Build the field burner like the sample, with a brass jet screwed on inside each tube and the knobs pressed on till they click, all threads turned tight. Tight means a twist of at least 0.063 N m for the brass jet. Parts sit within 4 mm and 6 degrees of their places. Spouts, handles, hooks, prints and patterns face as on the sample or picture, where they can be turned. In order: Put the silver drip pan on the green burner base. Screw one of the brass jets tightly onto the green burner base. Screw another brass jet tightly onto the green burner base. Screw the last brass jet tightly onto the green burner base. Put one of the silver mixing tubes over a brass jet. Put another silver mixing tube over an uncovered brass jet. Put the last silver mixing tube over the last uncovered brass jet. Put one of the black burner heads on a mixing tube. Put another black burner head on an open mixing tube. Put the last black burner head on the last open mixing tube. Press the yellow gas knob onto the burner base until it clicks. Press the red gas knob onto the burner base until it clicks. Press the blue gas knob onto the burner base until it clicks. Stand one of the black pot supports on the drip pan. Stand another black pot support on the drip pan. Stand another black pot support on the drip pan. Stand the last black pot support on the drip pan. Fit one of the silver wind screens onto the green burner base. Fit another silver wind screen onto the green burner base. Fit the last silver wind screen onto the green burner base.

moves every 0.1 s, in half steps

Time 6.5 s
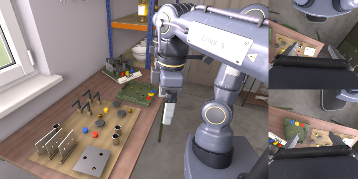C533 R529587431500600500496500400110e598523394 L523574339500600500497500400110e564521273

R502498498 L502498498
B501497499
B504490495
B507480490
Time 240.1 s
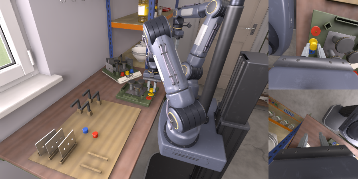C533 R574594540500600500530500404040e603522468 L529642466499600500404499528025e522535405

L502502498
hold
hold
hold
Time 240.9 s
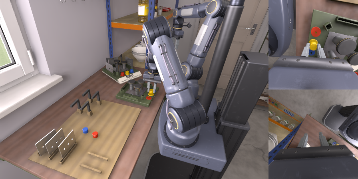C533 R574595540500600500530500404040e603522468 L529644466499600500404499528025e521535406

L502512498
L502512498
L502512496
L500508498
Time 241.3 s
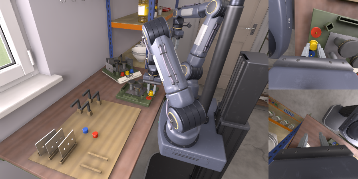C533 R574595540500600500530500404040e603522468 L529646466499600500404499528025e521536407

L502504498500500498500
hold
hold
L500502498
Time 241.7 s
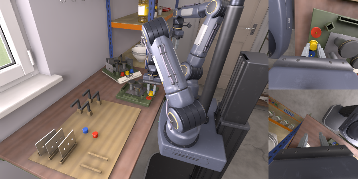C533 R574595540500600500530500404040e603522468 L529647466500600500404500528025e521537407

L500508498
L500514498
L502518498
L502522496
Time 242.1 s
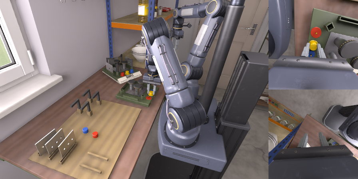C533 R574594540500600500530500404040e603522468 L529647466500600500404500528025e521537408

L502524496
L502526496
hold
L502524496
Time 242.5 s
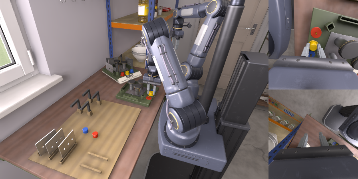C533 R574595539500600500530500404040e603522468 L529647466500600501404500528025e521537408

hold
hold
hold
L500506498
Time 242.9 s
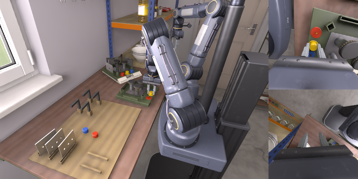C533 R574595540500600500530500404040e603522468 L529648466500600501404500528025e521537408

L502510496
hold
L502508496500500500510
L502506496500500500509
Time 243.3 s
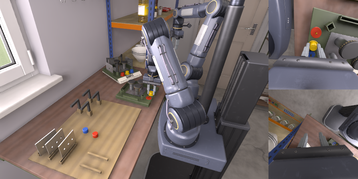C533 R574594540500600500530500404040e603522468 L529648466500600501404500528025e521537408

hold
hold
L500500498
L500486498
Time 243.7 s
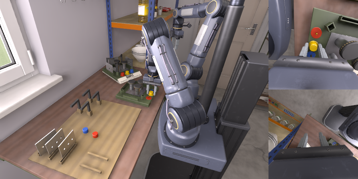C533 R574594540500600500530500404040e603522468 L529648466500600500404500528034e521537408

L500466496
L493444488500502500500
L483434479
L466448459500502500500
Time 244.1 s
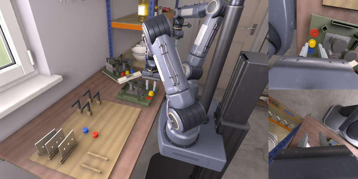C533 R574594540500600500530500404040e603522468 L527636463500600501404500529034e521533401

L449470442500504500500
L437490429
L433500423500502500508
L428506417498502500500
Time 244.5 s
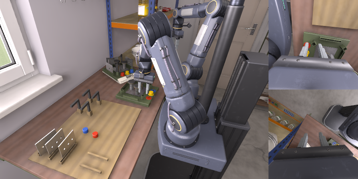C533 R574594540500600500530500404040e603522468 L514635448500600501405500531034e517530386

L430506419498504500500
L428506417
L428504419500502500500
L430504419500502502500
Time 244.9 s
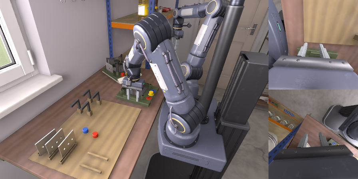C533 R574594540500600500530500404040e603522468 L498636431501600500406500533042e514529373

L430504419500504502500
L430504419
L430506419500502500500
L430506419498502500500
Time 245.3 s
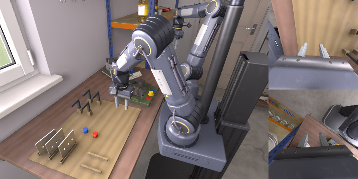C533 R574594540500600500530500404040e603522468 L484637414500600500406500535042e513529361

L428504417498504500500
L430504419
L430504421500502502500
L430504421500502502500
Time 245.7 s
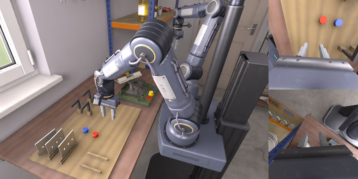C533 R574594540500600500530500404040e603522468 L469638397500600500407500537042e512531354

L433504423500504500500
L439506429
L451510444
L468520461500502502500
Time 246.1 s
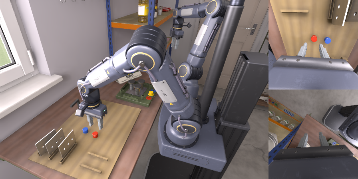C533 R574594539500600500530500404040e603522468 L457640383501600500408500539042e509533349

L485526481
L496522494
L500512500
L502506500
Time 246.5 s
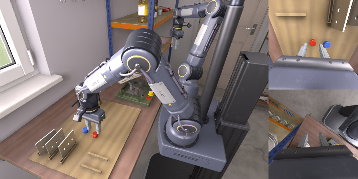C533 R574594540500600500530500404040e603522468 L455644381500600500408500540042e506535349

hold
hold
hold
L504510498
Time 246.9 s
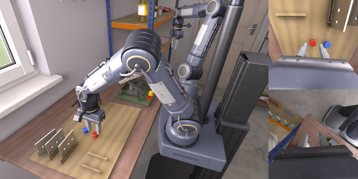C533 R574594540500600500530500404040e603522468 L455645381500600500408500540042e506535349

L506522498
L504530496
L502528498498500500500
L502518498
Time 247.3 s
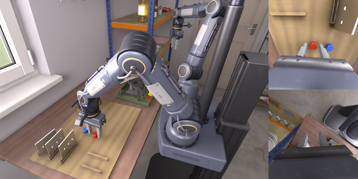C533 R574594539500600500530500404040e603522468 L456651381500600500408500540042e503537350

L502510500
hold
hold
L502500498500500500460
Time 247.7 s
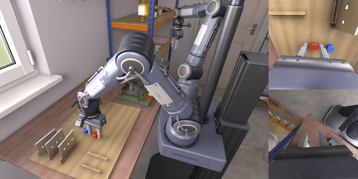C533 R574594540500600500530500404040e603522468 L456652381500600499408500540042e502538350

L502500498500500500460
L502500500500500500460
L502498500
hold
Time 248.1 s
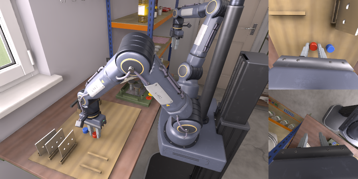C533 R574594540500600500530500404040e603522468 L456652381500600499408500540026e502538350

L502498498502500500471
L502496500
L502480500
L504464502
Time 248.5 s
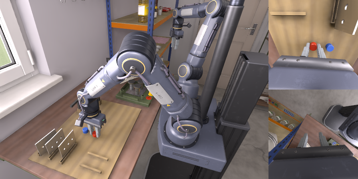C533 R574594540500600500530500404040e603522468 L456649381500600500408500540025e503537350

L515452513
L527452527
L548466548498502500500
L565482565
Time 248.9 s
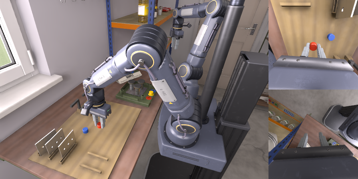C533 R574594539500600500530500404040e603522468 L463641389500600499408500540025e509533350

L573492575500502500500
L575494577502502500500
L580494581
L577494577500502500500
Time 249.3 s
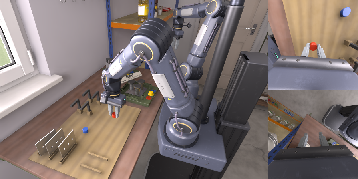C533 R574594540500600500530500404040e603522468 L479640406499600500409500541025e512530356

L575494577500504498500
L576494579
L578494579
L577494577502502500500
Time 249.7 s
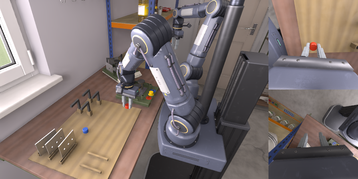C533 R574594540500600500530500404040e603522468 L494639423500600499410500543025e513529366

L575492577
L578492579500502500500
L578494579500502500500
L576494579
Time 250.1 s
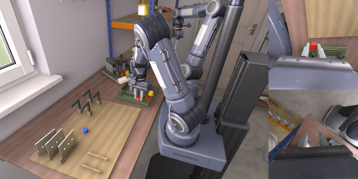C533 R574594540500600500530500404040e603522468 L510638440500600499410500544025e514529378

L575494575502502500500
L569496569
L557504556502502498500
L540512538500502498500
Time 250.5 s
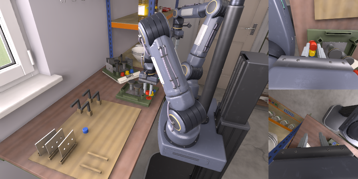C533 R574595540500600500530500404040e603522468 L523638454500600500411500545025e517531391

L521516519500502500500
L508516506
L500512498
L500508498
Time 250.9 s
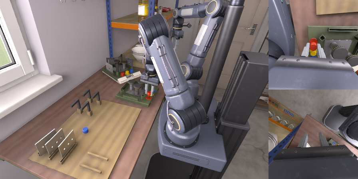C533 R574594540500600500530500404040e603522468 L525641456500600499411500546025e517533396

L500504498
L500504498
hold
hold
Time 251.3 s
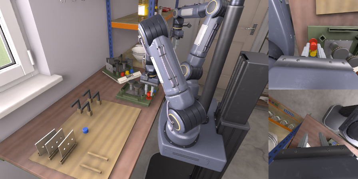C533 R574595540500600500530500404040e603522468 L525642456500600499411500546025e517533397

hold
hold
hold
L500500496
